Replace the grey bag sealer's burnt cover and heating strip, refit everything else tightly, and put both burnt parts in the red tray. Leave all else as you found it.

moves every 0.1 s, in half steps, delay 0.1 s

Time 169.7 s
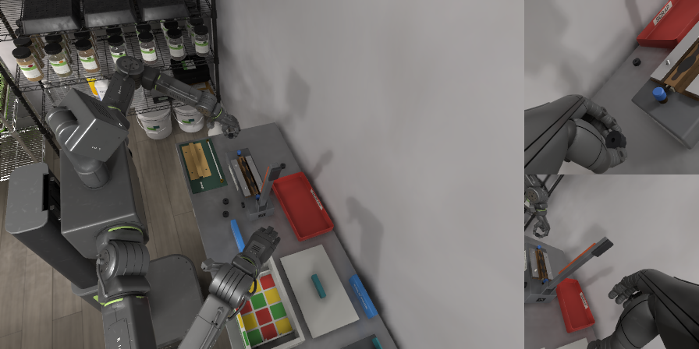C554 R511700330519593531543464583058t513505604i518574605m503576605r490576602l477578591e455698242 L484761487497600499401497488016t513474604i520446606m504446605r491464547l482465543e393690490

R487600571489482507500t500505500i500495500m500495500r500495500l500495501e541470516 L489574562501574496500
R486606575488480505500t500505500i500495500m500495500r500495500l500496500 L495596530501566496500
R485614579486478507500t500504500i500495500m500495500r500495500l500499499 L496596507501544496500t501480492i498513495m501508497
R483614582488478505500t500504500i500495500m500495500r500495500l499501499 L498578499
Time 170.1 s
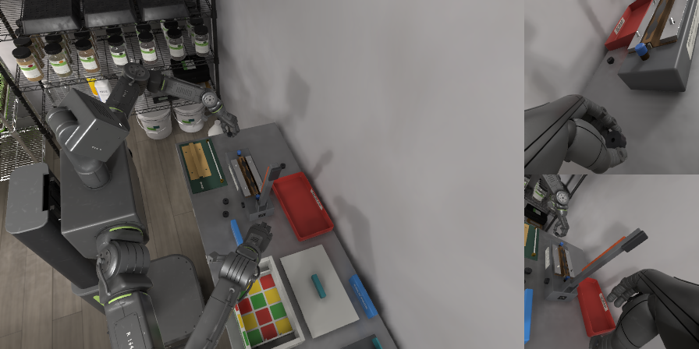C554 R510717342512596526534471589046t513510604i518568605m504570605r490569602l478569593e461694244 L483774498499600500404499528016t513474604i520446606m504446605r491464547l482465543e396697490

R479608590489478507500t500504500i500495500m500495500r500495500l499502498 L497544497
R474596596490482505500t500504500i500495500m500495500r500495500 Lt501486496i498508497m500505498
R468582606492494504500t500504500i500495500m500495500r500495500 Lt501497500i500502500m500501500
R461564617497508500500t500504500i500495500m500495500r500495500l500498499 Lt501500500i500499500m500499500
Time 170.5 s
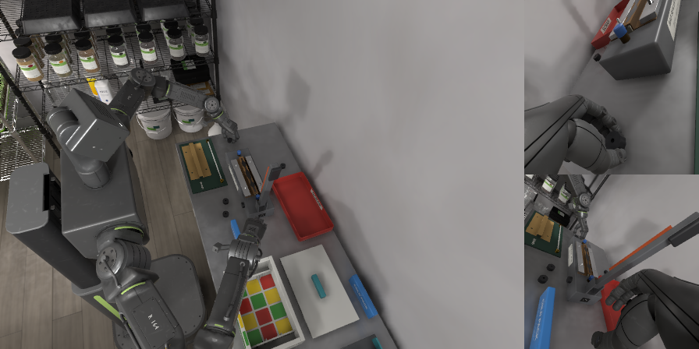C554 R506735357506598520524479595035t513515604i517562605m504563605r490563602l477569592e476685254 L483782498500600500406500534017t512475604i520446605m505446605r491464547l482465543e400702489

R455542627503518500500t500504500i500495500m500495500r500495500l500495500 Lt501501500i500498500m500499500
R449524635507522498500t500504500i500495500m500495500r500495500l500494500 L498500499t501501500i499498500m500498500
R449512638508524496500t500504500i500495500m500495500r500495500l500494500 Lt500502500i499497500m500498500
R449508638510526495500t500504500i500495500m500495500r500495500l500494500 L500492497t500506500i500494500m500494500r500500501l500500501
